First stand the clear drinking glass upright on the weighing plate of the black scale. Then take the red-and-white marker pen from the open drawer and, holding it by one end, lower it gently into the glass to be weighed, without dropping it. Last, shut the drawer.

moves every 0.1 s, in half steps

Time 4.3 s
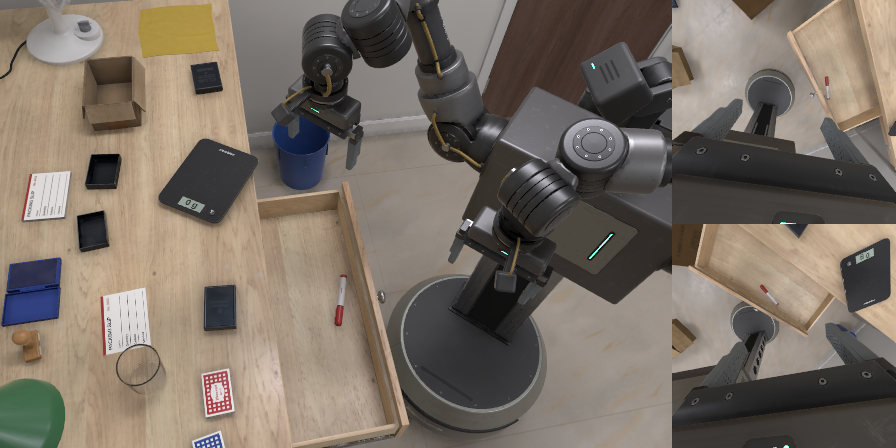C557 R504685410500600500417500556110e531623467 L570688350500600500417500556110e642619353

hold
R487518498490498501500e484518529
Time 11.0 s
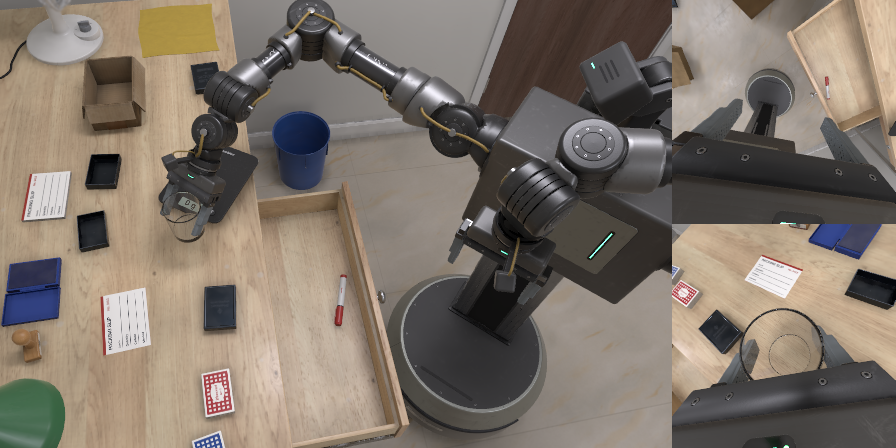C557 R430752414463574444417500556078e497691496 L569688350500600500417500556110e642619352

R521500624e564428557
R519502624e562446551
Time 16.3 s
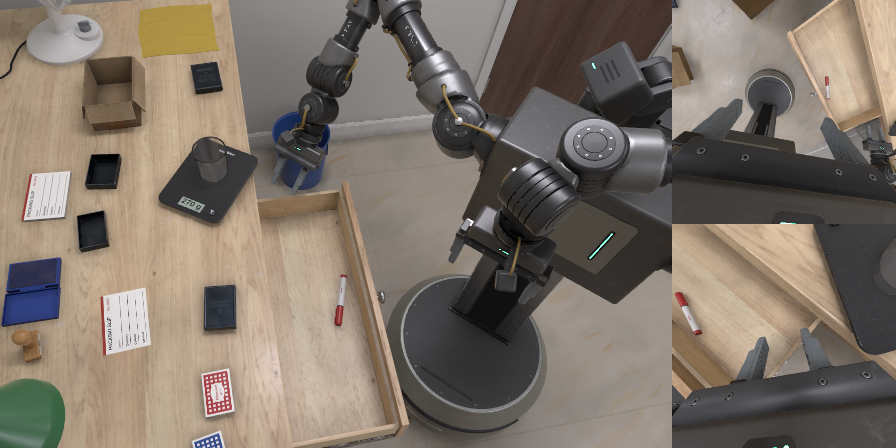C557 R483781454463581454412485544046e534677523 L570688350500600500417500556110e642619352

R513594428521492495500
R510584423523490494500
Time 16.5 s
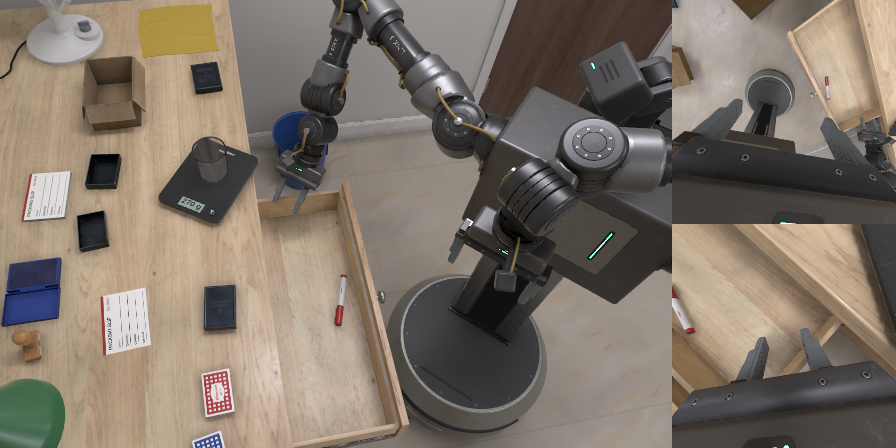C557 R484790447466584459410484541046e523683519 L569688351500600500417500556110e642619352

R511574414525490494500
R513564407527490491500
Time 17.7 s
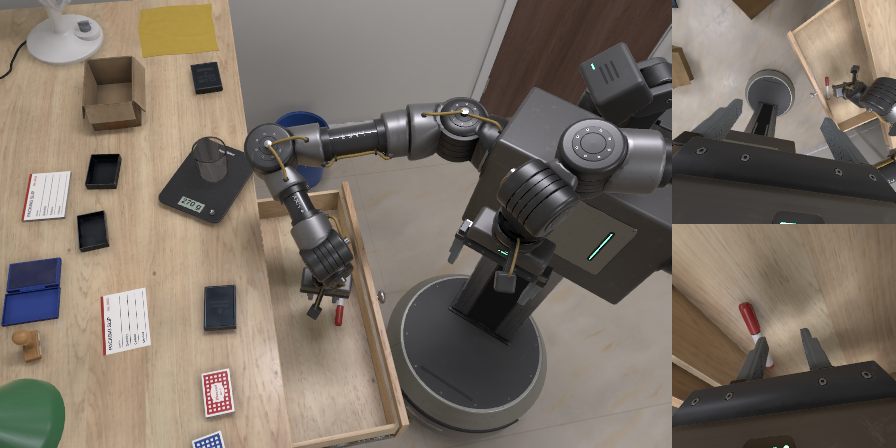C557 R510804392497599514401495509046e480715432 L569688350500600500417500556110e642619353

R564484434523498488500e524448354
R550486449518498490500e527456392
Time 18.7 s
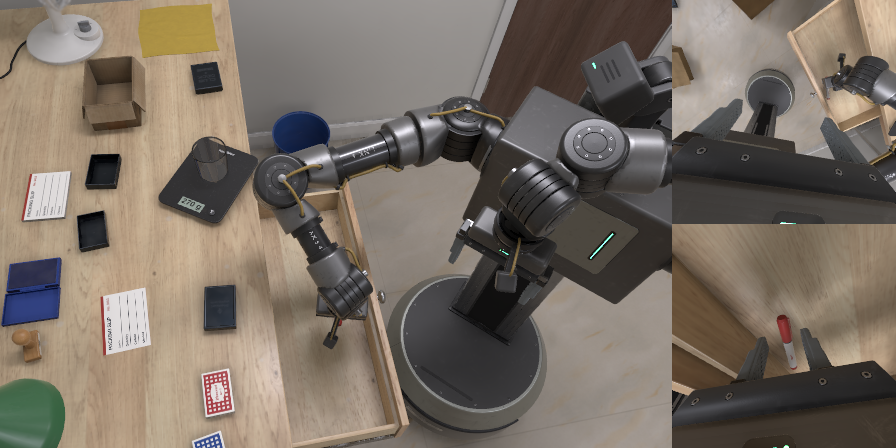C557 R519806384502597524400500508046e485708407 L570688350500600500417500556110e642618352

R501548508
R500538506500500500500
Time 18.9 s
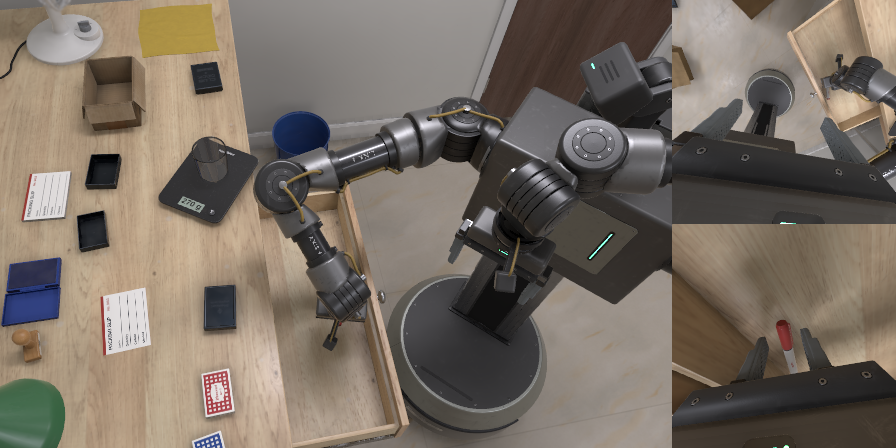C557 R519812385502597524400500508046e485710407 L569688350500600500417500556110e642619352

R500532506
hold
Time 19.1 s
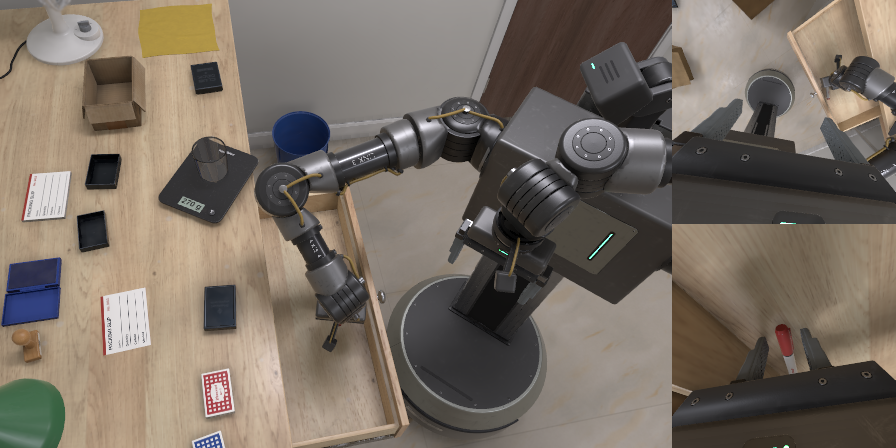C557 R519815386502597524400500508046e486713407 L569688350500600500417500556110e642619352

R501508502
hold
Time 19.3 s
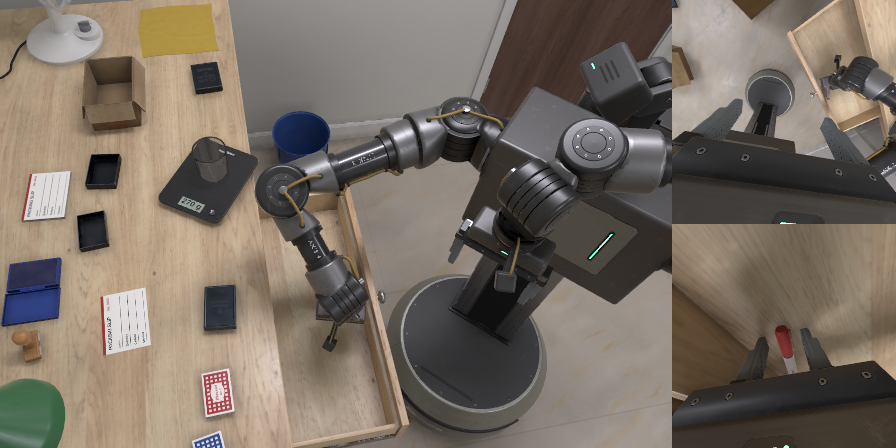C557 R519815386502597524400500508046e486713407 L569688350500600500417500556110e642619352

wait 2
R500498500500500500460
R500498500500500500460
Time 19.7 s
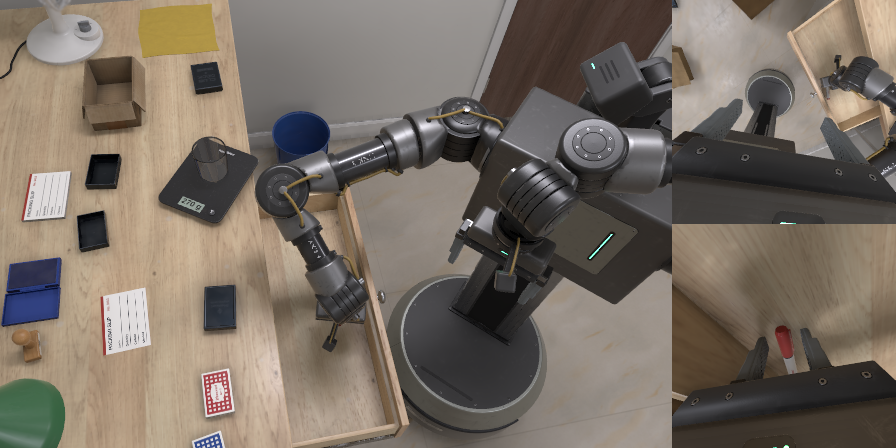C557 R519815386502597524400500508046e486713407 L570688350500600500417500556110e642619352

R500498500500500500460
R500500500500500500460
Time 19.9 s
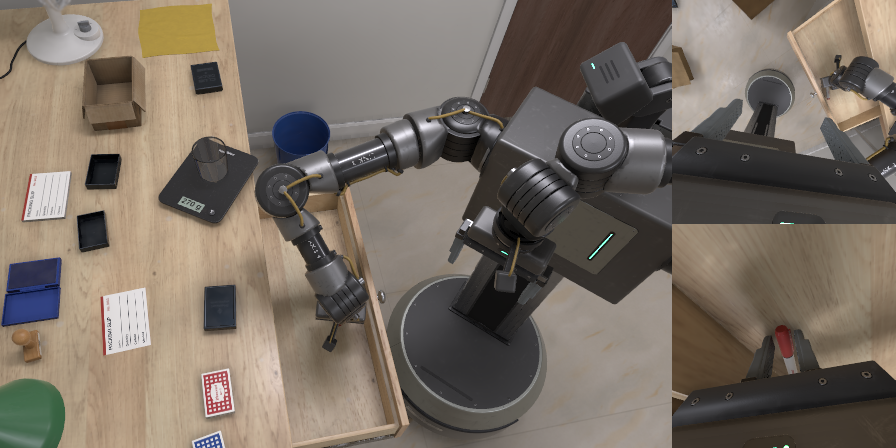C557 R519815386502597524400500508029e486713407 L570688350500600500417500556110e642619352

R500500500500500500471
hold
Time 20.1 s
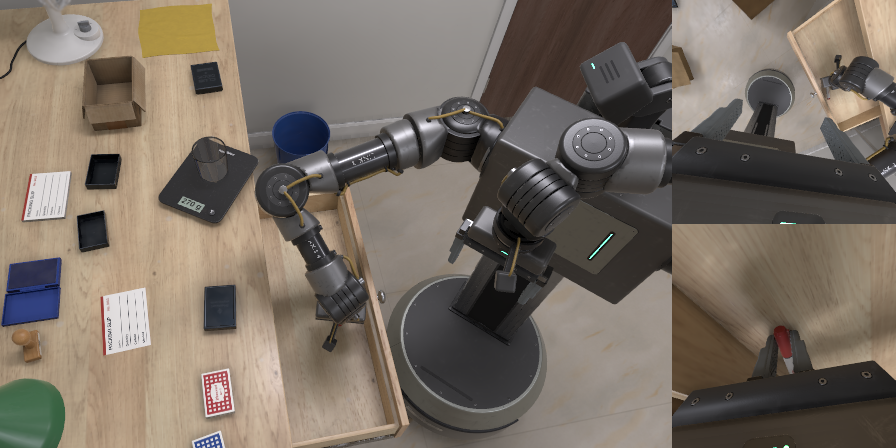C557 R519815386502597524400500508019e486713407 L570688350500600500417500556110e642619352

R493486504492502496500
R480458515478504491500
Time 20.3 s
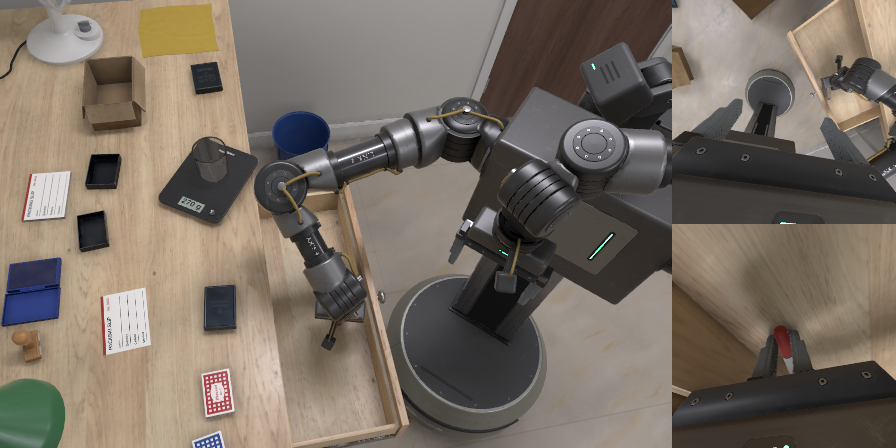C557 R519814386503597523400501508019e485713408 L570688350500600500417500556110e642619352

R466432524461506486500
R457418534451508485500
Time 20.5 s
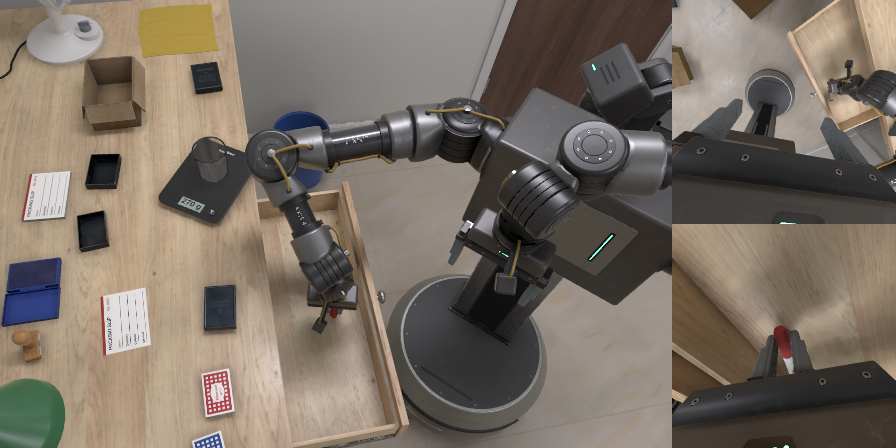C557 R514806389509599507401508510019e480708423 L569688350500600500417500556110e642619352

R455414536442508486500
R453410537439508489500
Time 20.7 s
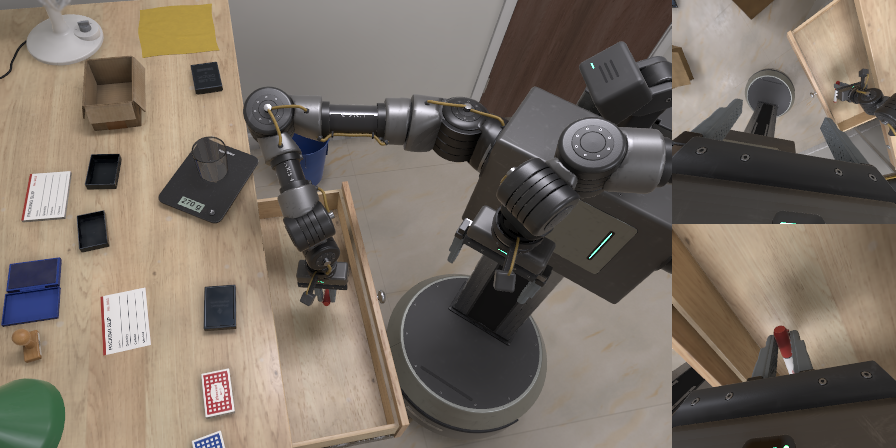C557 R511800391512599492401513511019e479705446 L569688351500600500417500556110e642619352

R451406536439508493500
R450404538440508497500
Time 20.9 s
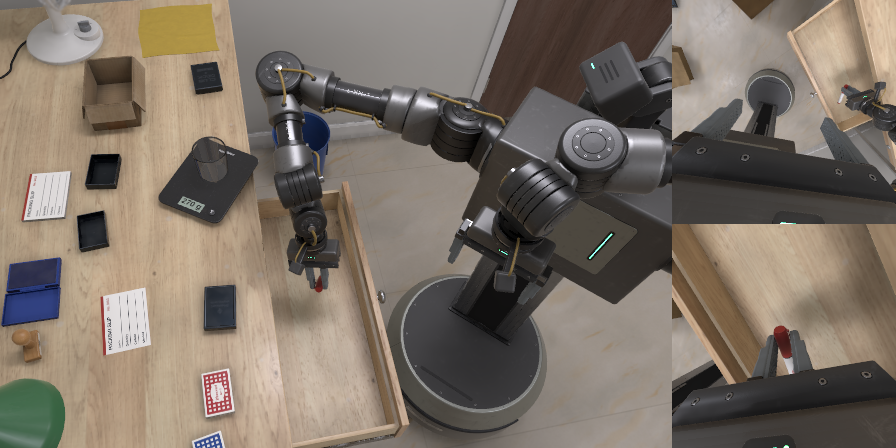C557 R505788396514593467402518510019e483705471 L569688350500600500417500556110e642619352

R450406540444508498500
R447406543447508499500e610526668
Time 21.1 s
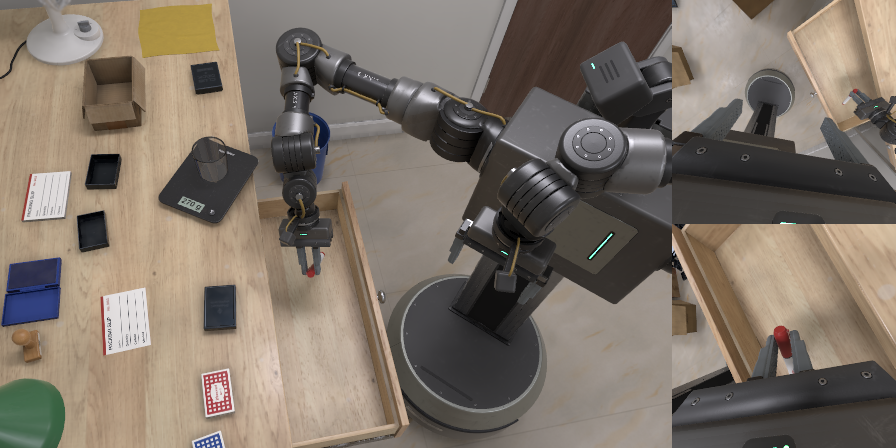C557 R500779400514586450403521509019e492706491 L570688350500600500417500556110e642619352

R446406546452508502500
R447408548457510504500
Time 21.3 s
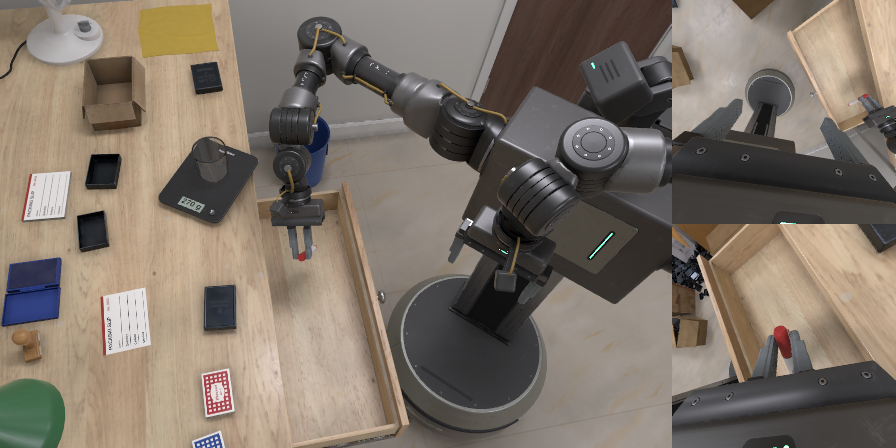C557 R495770405511577437403521508019e503709505 L569688351500600500417500556110e642619352

R445408550462508507500
R444408553467508507500
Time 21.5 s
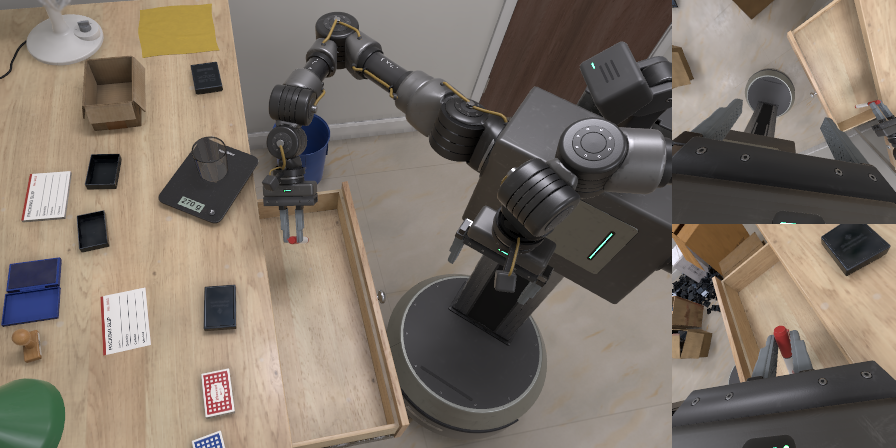C557 R489761410507568427402520509019e512711514 L570688350500600500417500556110e642619352

R444412553471506508500e564520546
R443414555476506510500e551518533
